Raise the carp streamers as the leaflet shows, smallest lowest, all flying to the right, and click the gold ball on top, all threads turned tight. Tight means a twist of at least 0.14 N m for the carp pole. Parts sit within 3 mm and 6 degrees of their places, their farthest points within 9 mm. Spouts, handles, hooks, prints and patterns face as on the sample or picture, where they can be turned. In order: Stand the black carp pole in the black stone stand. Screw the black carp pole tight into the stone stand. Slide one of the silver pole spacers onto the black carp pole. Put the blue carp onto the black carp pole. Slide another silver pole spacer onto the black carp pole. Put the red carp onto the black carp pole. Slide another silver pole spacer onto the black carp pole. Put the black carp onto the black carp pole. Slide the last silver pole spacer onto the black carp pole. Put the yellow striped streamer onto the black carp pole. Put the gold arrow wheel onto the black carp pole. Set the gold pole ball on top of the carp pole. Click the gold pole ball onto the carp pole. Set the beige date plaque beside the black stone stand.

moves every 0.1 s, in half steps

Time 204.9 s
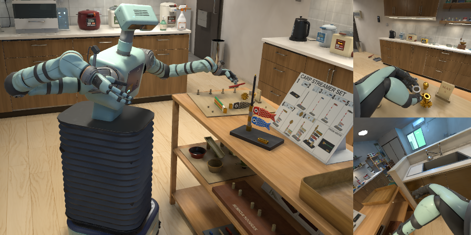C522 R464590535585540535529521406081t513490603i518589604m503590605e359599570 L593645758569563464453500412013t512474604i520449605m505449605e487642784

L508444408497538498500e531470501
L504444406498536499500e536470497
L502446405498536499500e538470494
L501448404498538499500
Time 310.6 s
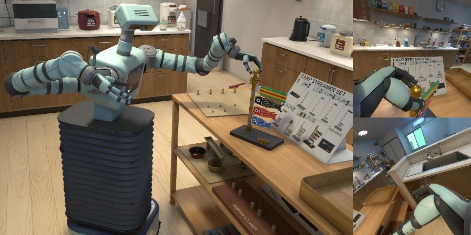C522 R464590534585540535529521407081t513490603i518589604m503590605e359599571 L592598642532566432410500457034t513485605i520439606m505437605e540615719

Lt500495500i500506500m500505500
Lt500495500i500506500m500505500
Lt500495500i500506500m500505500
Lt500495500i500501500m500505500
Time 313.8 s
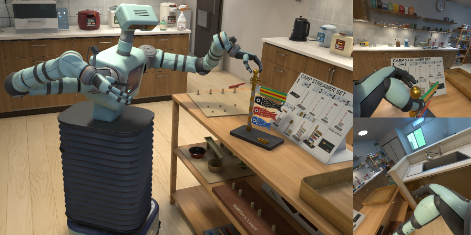C522 R464590534585540535529521407081t513490603i518589604m503590605e359599571 L592597642532566432410500457037t512486604i520436606m505435605e540614719

L491486520
L485476535
L480470544
L481474538
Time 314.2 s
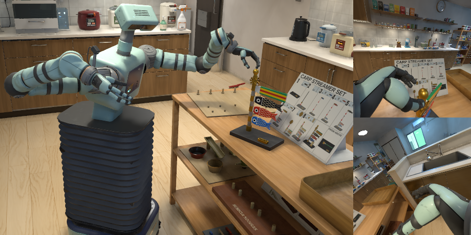C522 R464590534585540535529521407081t513490603i518589604m503590605e359599571 L589593649532565432409500457037t512486604i520436606m505435605e540613724

L487480527
hold
L497494505
hold
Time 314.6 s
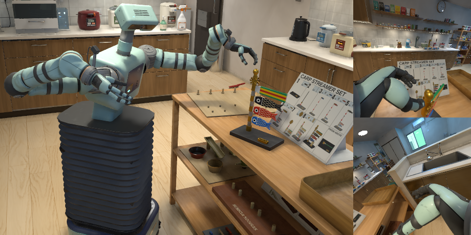C522 R464590534585540535529521407081t513490603i518589604m503590605e359599571 L588591652532566432410500457037t512486604i520436606m505435605e540612726

hold
L503502515500502500500t500496500i500504500m500503500
L508510532502506501500t500494500i500506500m500505500
L516520557502510501500
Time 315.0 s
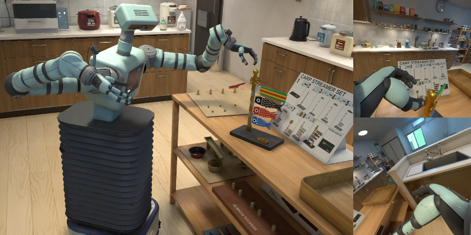C522 R464590534585539535529521407081t513490603i518589604m503590605e359599571 L589592655531566432409500459032t512483605i520439606m505438605e540614729

L527530579502512501500t500499500i500502500
L531538593503514502500t500498500i500503500
L532540598503516502500i500501500m501502500
L535540597502516501500t500497499i500502499
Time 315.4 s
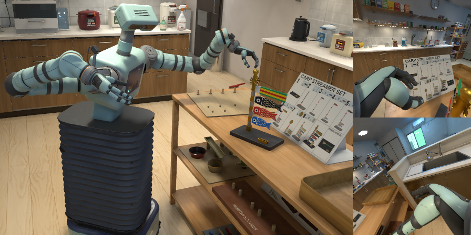C522 R464590534585540535529521407081t513490603i518589604m503590605e359599571 L595600674522568430405499470026t513480605i520443606m505440605e535621745

L538542597503514499500t500499500i500500499m500502500
L539546595503514499500i500499500
L540546593502514501500
L540546593502512501500
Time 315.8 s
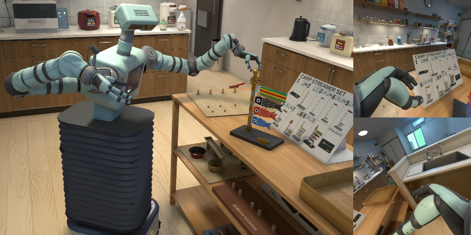C522 R464590535585539535529521407081t513490603i518589604m503590605e359599571 L604611694514569429402499481024t513479604i520442605m505442605e528627756

L538548592503510499500
L539550590503508499500e486518508
L539550590503506499500e493514501
L537550589503506499500
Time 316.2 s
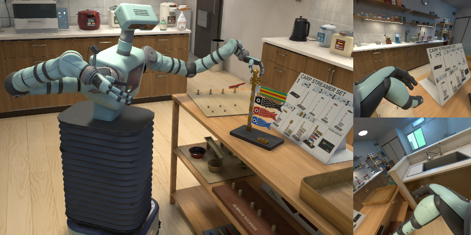C522 R464590535585540535529521407081t513490603i518589604m503590605e359599571 L613622715509569429401500488024t513479604i520442605m505442605e524631759

L535550590
L532548591
L529550592500496500500
L524550593502492501500
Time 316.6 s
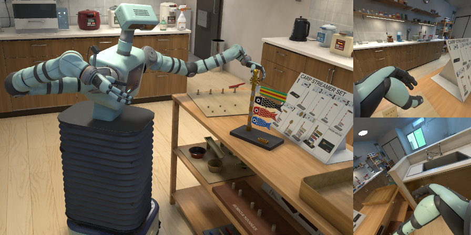C522 R464590535585540535529521407081t513490603i518589604m503590605e359599571 L620634735508569428401499488024t513479604i520442605m505442605e525630759

L519548593503490499500
L514544590503488499500
L507538582503488499500
L504526559503490499500
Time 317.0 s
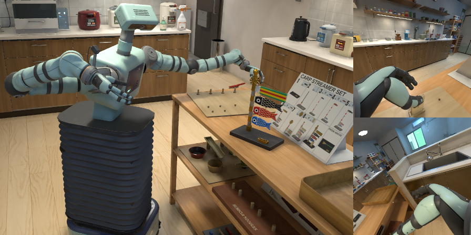C522 R464590535585540535529521406081t513490603i518589604m503590605e359599571 L624645755514569429402500481024t513479604i520442605m505442605e526625759

L500514537502492501500
L499504518
hold
hold
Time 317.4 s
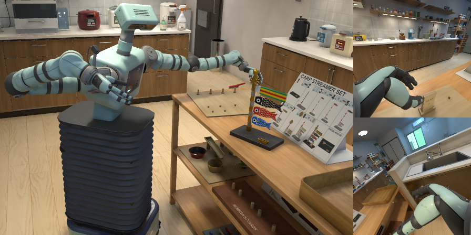C522 R464590535585540535529521406081t513490603i518589604m503590605e359599571 L624647761516570430403499477024t513479604i520442605m505442605e527622759

hold
hold
hold
L497494496
hold
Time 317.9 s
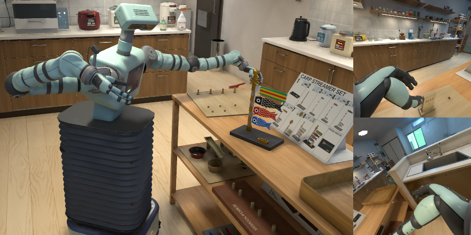C522 R464590535585540535529521406081t513490603i518589604m503590605e359599571 L624647760516570430403499477024t513479604i520442605m505442605e527623759

hold
hold
L498506492
L501516482501498498500
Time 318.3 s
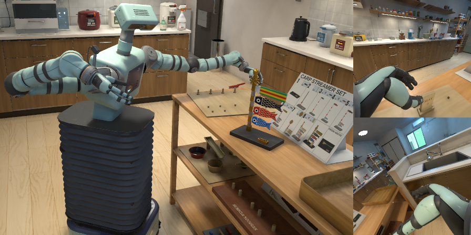C522 R464590535585540535529521406081t513490603i518589604m503590605e359599571 L624648759516570430403499477024t513479604i520442605m505442605e527624759

L504528472
L505534466500498500500
L504532468500498500500
L503524474
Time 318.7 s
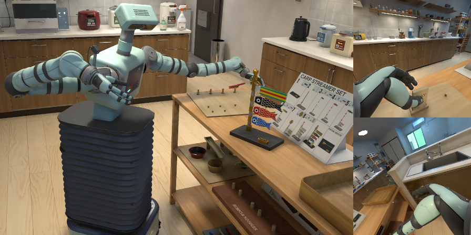C522 R464590535585540535529521406081t513490603i518589604m503590605e359599571 L626656752517570431403500476024t513479604i520442605m505442605e526630757

L501518482
L500512488
L498504492
L497498496
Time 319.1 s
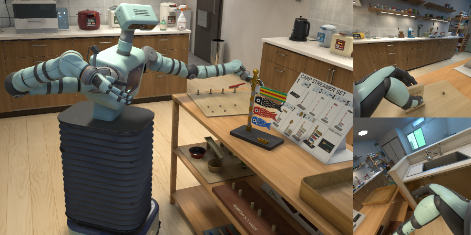C522 R464590535585540535529521406081t513490603i518589604m503590605e359599571 L626658750517570431403500476024t513479604i520442605m505442605e526632756

hold
Lt500497500i500503500m500503500
Lt500495500i500506500m500505500
Lt500495500m500505500
Lt500496500i500506500m500505500
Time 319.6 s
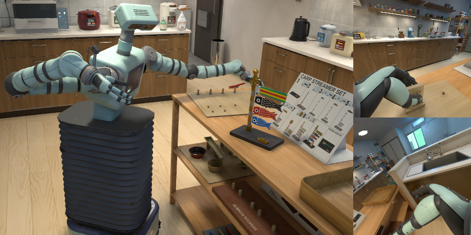C522 R464590535585540535529521406081t513490603i518589604m503590605e359599571 L626658750517570431403500476016t513475605i520447606m505447605e526632756

Lt500496500i500506500m500505500
Lt500496500i500506500m500505500
Lt500495500i500506500m500505500
Lt500495500i500506500m500505500
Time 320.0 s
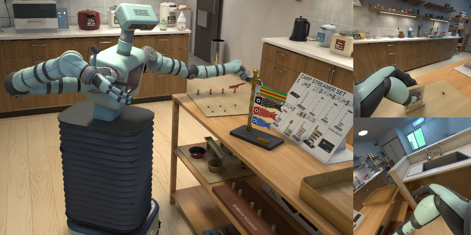C522 R464590535585540535529521406081t513490603i518589604m503590605e359599571 L626658750517570431403500476006t513471605i520453606m505452606e526632756

Lt500499499i500502499m500501499
Lt501493498i499504498m500502498
Lt501488496i498506497m500504497
Lt502484494i498505497m500505497
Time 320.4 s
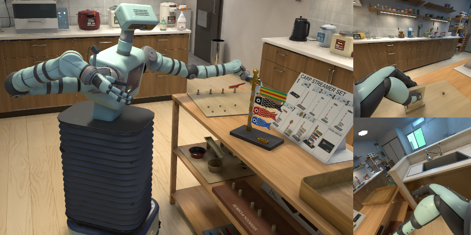C522 R464590535585540535529521406081t513490603i518589604m503590605e359599571 L626658750517570431403500476003t513471605i520456606m505454604e526632756

Li499505497m500504498
Lt502482494i499507497m499506498
Lt502483495
hold
hold
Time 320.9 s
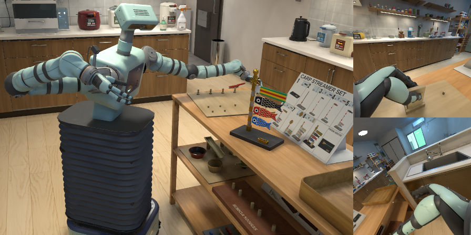C522 R464590535585540535529521406081t513490603i518589604m503590605e359599571 L626658750517570431403500476003t512472605i520457606m505455605e526632756

L498488499i498506497m500504498
L498478499
L497466501
L497456501
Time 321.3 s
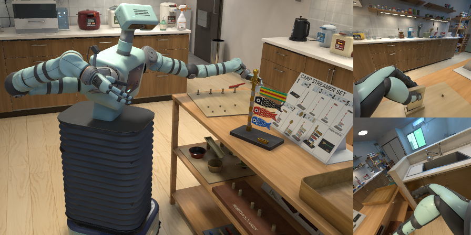C522 R464590535585540535529521406081t513490603i518589604m503590605e359599571 L627655750517570431403500476003t512471605i520457606m505455605e526631757

L497460501
L498472499
L498486499
hold
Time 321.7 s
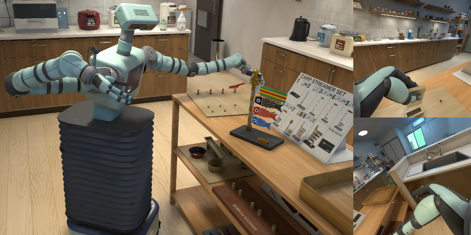C522 R464590535585540535529521406081t513490603i518589604m503590605e359599571 L627649750517570431403500476003t512471605i520457606m505454605e526629757

L497496501
hold
hold
L493494492501502498500
L488490480501506498500t504482493i499505497m500505498
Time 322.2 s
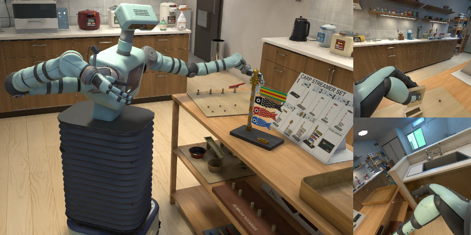C522 R464590535585540535529521406081t513490603i518589604m503590605e359599571 L626649749517571431403501476003t512471605i520457606m505454605e525630758

L479484463501512498500
L470476447502518497500
L455474436502516497500
L439474429502510497500
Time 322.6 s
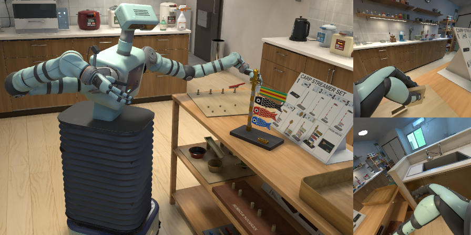C522 R464590535585540535529521406081t513490603i518589604m503590605e359599571 L618644736511572431401503487003t512471605i521457606m506454605e521636760

L427478430503504495500
L421480433502498497500
L416482437500494496500
L415486439500492496500e452532524
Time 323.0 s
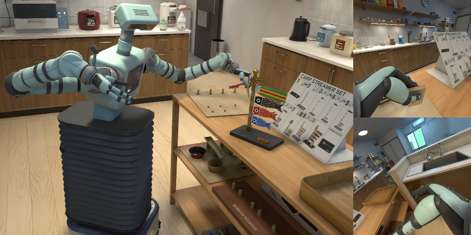C522 R464590535585540535529521406081t513490603i518589604m503590605e359599571 L601641722517573433402508484003t512471605i521457606m506454605e510644768

L415486439500490496500t505482494e460528514
L417486440502490497500e466522511
L422484443501492498500
L431484448499494497500
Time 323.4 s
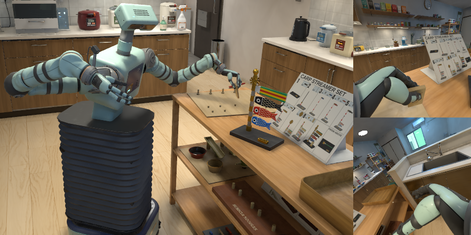C522 R464590535585540535529521406081t513490603i518589604m503590605e359599570 L586638710523573436403510477003t512471605i521457606m506454605e502649770

L450488463501496498500
L470492476
L485496490500500500500
hold
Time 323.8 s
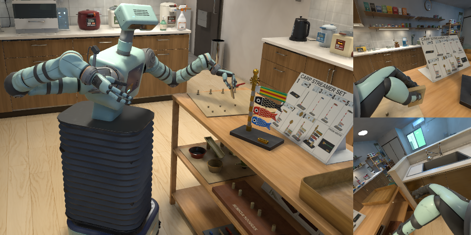C522 R464590534585540535529521407081t513490603i518589604m503590605e359599570 L579637704525573437404512475003t512471605i521457606m506454605e501649771

hold
hold
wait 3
L499498502t506482494
hold
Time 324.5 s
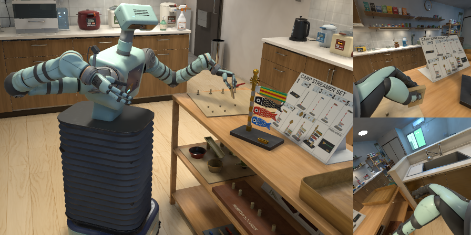C522 R464590535585540535529521406081t513490603i518589604m503590605e359599570 L579637704525573437404511475003t513471605i521457606m506454605e501650771

hold
B500499500
B502492500
B504478500
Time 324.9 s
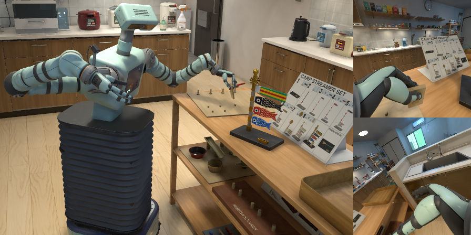C522 R464589534585540535529520406081t513490603i518589604m503590605e359599569 L579638703525573436404511475003t513471605i521457606m506454605e501650769

B507464501
B510453501
B511447501
B511446501
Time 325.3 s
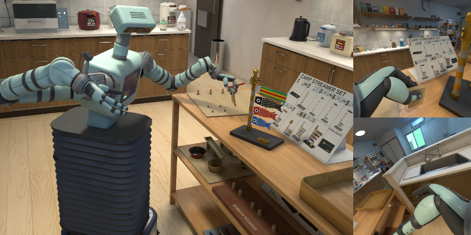C522 R463590510585539535529521407081t513490603i518589604m503590605e358599549 L577637680525573437404512475003t514471605i521456606m506454605e500649750

B510449500
B508458500
B506471500
B503485500
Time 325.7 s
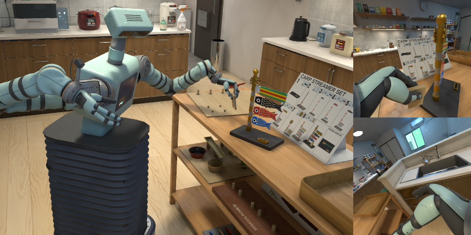C522 R461590493585539535529521407081t513490603i518589604m503590605e356599531 L575637663526573437404512475003t514471605i521456606m506454605e497650731

hold
hold
hold
hold
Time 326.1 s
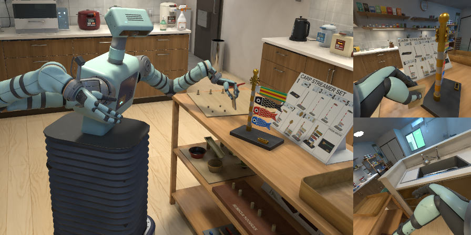C522 R462589495585540535529521407081t513490603i518589604m503590605e356599530 L576637665525573436404511475003t514471605i521456606m506454605e497650730

Lt504482493i497507497m499505498
hold
hold
hold
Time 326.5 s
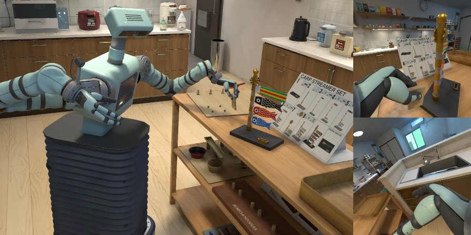C522 R461590494585540535529521407081t513490603i518589604m503590605e356599529 L575637664525573437404511475003t514471605i520456606m505454605e498650730

L501498494498496499500
L504500477498492499500
L506500456497486496500
L508500436497478494500
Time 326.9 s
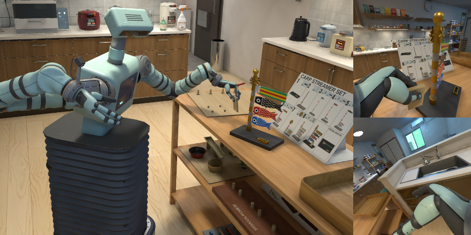C522 R462590494585540535529521407081t513490603i518589604m503590605e356599529 L577638657532572438407513466003t514471605i520456606m505454605e501652726

L508500420496470495500
L508500408494466494500
L511502401494466494500
L519504401494468494500
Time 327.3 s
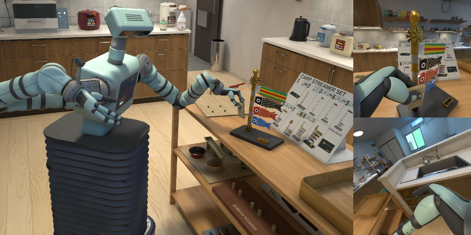C522 R462590494585540535529521407081t513490603i518589604m503590605e356599529 L581639636550568445419514444003t514471605i520456606m505454605e511658703

L530510405494470494500
L542516411493474496500e526492400
L552522423494482499500e527478426
L555524442496488500500e524474445
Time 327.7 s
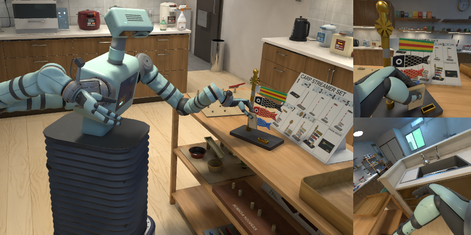C522 R462590494585540535529521407081t513490603i518589604m503590605e356599530 L591643618560564452430513430003t514471605i520456606m505454605e517657680

L544518463496492500500e518478464
L527512481497496498500
L513506493498498499500
Lt503482493i499507497m500504499
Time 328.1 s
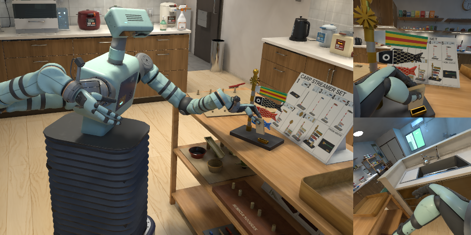C522 R461590494585540535529521407081t513490603i518589604m503590605e356599530 L597646613562563454433513427003t514471605i520456606m505454605e519654674

hold
hold
hold
hold
L500496504
